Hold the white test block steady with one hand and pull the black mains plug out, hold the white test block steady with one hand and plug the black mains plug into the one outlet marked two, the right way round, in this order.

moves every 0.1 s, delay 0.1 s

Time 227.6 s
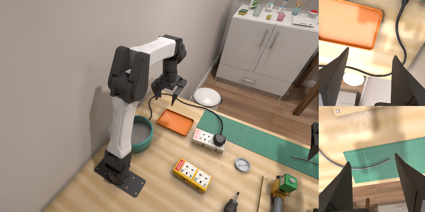C546 R634635313498600498413499550075 L506637386500600498413501550075

hold
R494500502501500500500 L503500497501504498500
R483501506503499500500 L509501492502509494500
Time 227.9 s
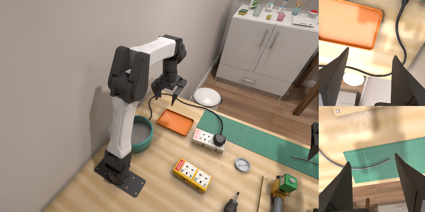C546 R634635313498600498413499549075 L506637386500600498413501550075

R472501510504499499500 L514502487503515491500
R462500515506498498500 L520501483505521488500
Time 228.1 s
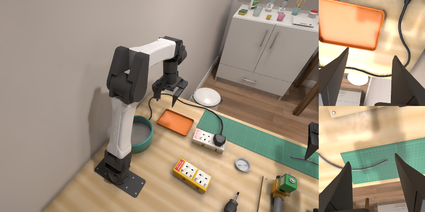C546 R631636314498600499413499549075 L508638384504600499417504556075

R459499517507498498500 L523500481506524486500
R459499517507498498500 L522500480506524486500
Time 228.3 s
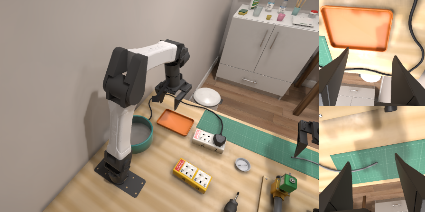C546 R623637318500600503412498548075 L512638381512599501427508568075

R460500517506498498500 L522501480506524486500
R458501517506497498500 L522502479506524486500
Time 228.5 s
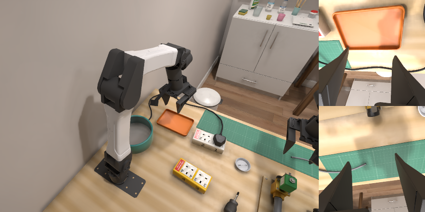C545 R615637321501600507412497547075 L516639378521598502440511579075

R458501517506497498500 L522502479505524486500
R458500517507498498500 L522502479505524486500
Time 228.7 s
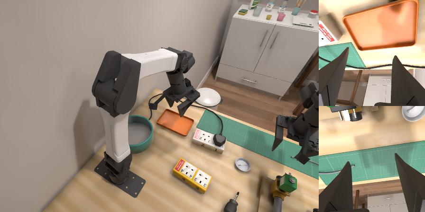C546 R607638325501599511411497545075 L520640374530595501454513588075

R459499519507498497500 L522502480505524486500
R458499521507498497500 L523501479506524486500
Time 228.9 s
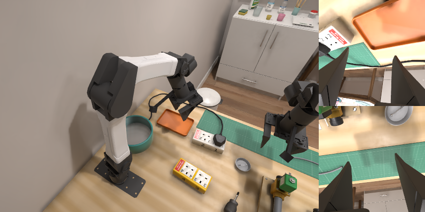C546 R599638328502599515410496543075 L525640370539592499470514595075

R457499522507498498500 L523501479506525485500
R457500523506498498500 L522501479506525485500
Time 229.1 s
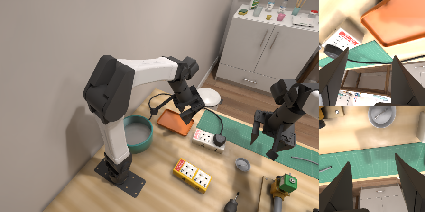C546 R590638332504598519409495542075 L529641366547588495487512598075

R457502522506498498500 L521501479505524486500
R457504521506497498500 L521501478505524486500
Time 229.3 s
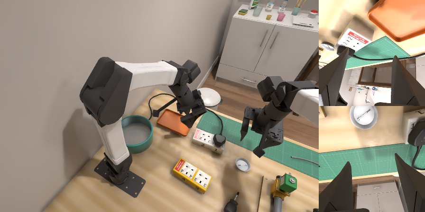C545 R582638336504597523409495540075 L533641362554584490505509599075

R462504517505498498500 L520500480505522487500
R470503514504499499500 L515500484504517490500
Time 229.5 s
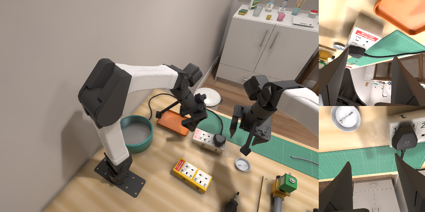C546 R574638339505596527408494538075 L537642358559579483521505598075

R480501510503499499500 L510500489503511493500
hold
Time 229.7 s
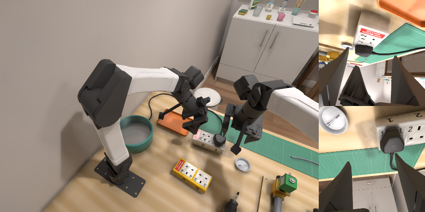C546 R569639341505596529408494538075 L540642356561576479531501595075

R496501504
hold
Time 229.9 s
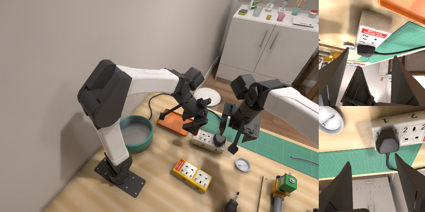C546 R567638342505595530407494537075 L540643355561576479533500595075

hold
L503503497499501497500
L506512496497500495500
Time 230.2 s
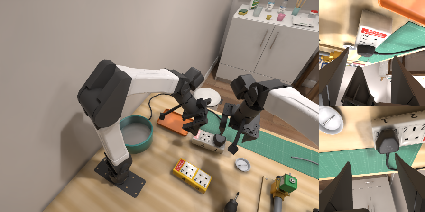C546 R567638342505595530407494537075 L540643355562576478533500595075

L509520494495500492500
L511524493494500490500
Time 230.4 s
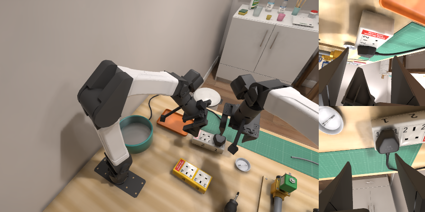C545 R567638342505595530407494537075 L542645355565573477532501595075

L511524492495501491500
L509522492496501494500
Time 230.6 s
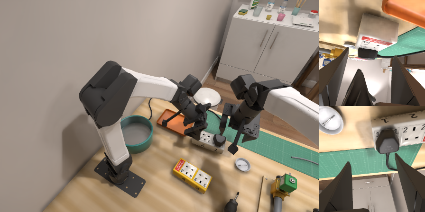C546 R567638342505595530407494537075 L544649353570567475533501594075

L508519492497500496500
L508518493498500497500
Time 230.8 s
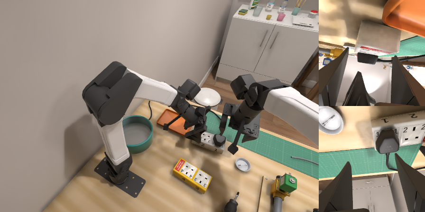C546 R567638342505595530407494537075 L546653352572564473533501594075

L507517493498501498500
L506514493498501499500
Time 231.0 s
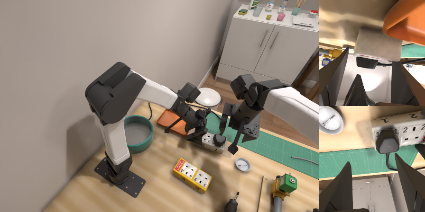C546 R567638342505595530407494537075 L548656352574562473533501594075

L504510494
hold
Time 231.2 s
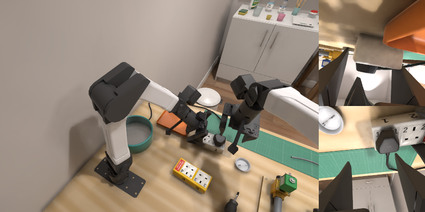C546 R567638342505595530407494537075 L549658351574562473534501594075

hold
L499503497498500500460
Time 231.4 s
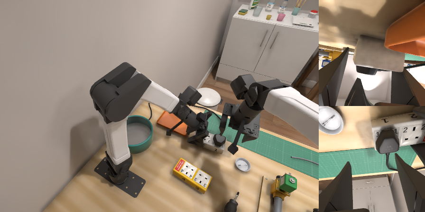C546 R567638342505595530407494537075 L549658351574561473534501594075

L499504497498500500460
L499504496499501500460
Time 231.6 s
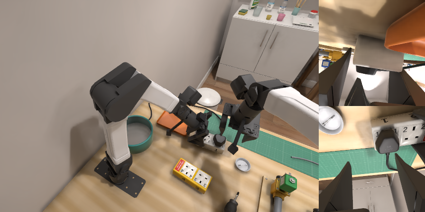C546 R567638342505595530407494537075 L549658351574561473533501594061

L499504496499501500490
L499504497498500501490
L499504497498500501490
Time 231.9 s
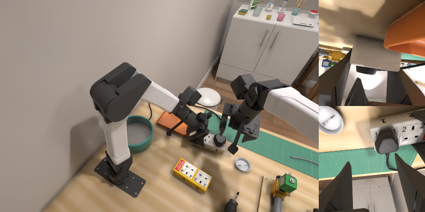C545 R567638342505595530407494537075 L549658351575561473534501594060

hold
R498505502500500500500
R497509501499500501496
R496513500 L502502497499500500500
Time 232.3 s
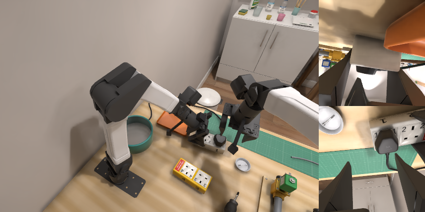C545 R567638342505595530407493537075 L549658351575561473534501594060

R496515500499500501500 L506500497500501500500
R496515501 L510499495
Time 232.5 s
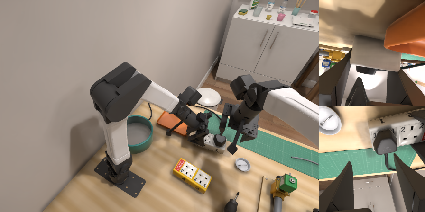C546 R567639342504595530407492537071 L549658351575561473534501594060

R495515502500500501497 L512500492500503500500
R495514502 L512500490500503499500
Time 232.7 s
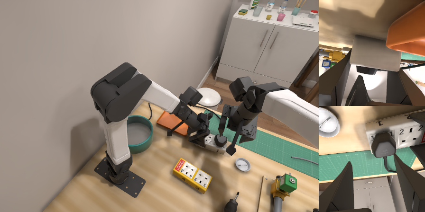C546 R566641343504595531407492537071 L550658350574561473534501594060

R495512501 L510500491
R496508501499500501500 L508500494500502499500
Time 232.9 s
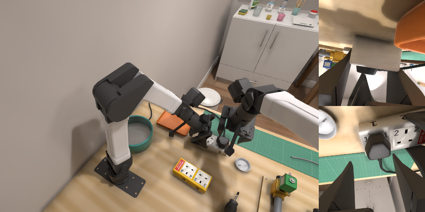C546 R566643343504595531407491537068 L552658348574561471536501593060

hold
hold
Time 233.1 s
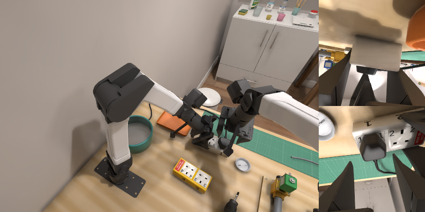C546 R565644344503595532407491537068 L553658347574561471536500593060

R498506499
R499508499499501500500
R499511499499501499497
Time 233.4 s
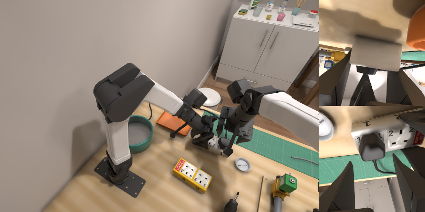C546 R565644344503595532407491537068 L553658347574561471536500593060

R499513499499502499500
R499514500499502499500
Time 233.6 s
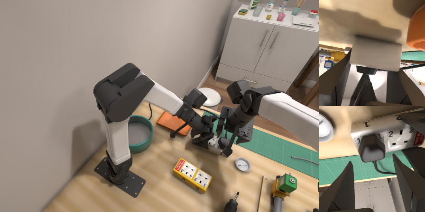C546 R565645344503595532408491537068 L553658347574561471536500593060

R499514501499502499500
R499514500499502499497
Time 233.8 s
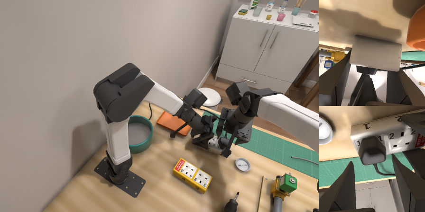C546 R565646344504595532408491539065 L553658347574561471536500593060

R499513500
R499512499499502499500
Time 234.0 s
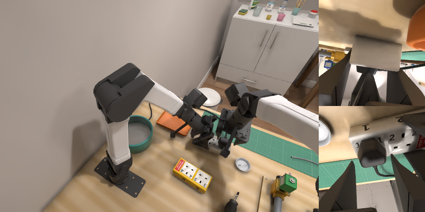C546 R565648344505595532409491540062 L553658347574561471536500593060

hold
hold
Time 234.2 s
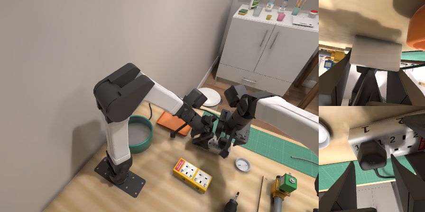C546 R565649344505595532409491541062 L553658347574561471536500593060

hold
R500506499499500500488
hold
